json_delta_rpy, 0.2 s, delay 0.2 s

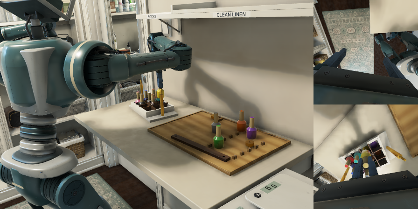R 529 -139 130, 0 0 -100, -74 -67 0, 15. L 290 282 231, 0 0 -100, -64 -77 0, 110. Base. Camera -594 -876 483, 78 53 -32, 54 -84 -8

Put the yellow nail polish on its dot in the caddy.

{"right": {"position": {"x": 0.5, "y": -0.1, "z": -16.8}, "grip": 0.00}}
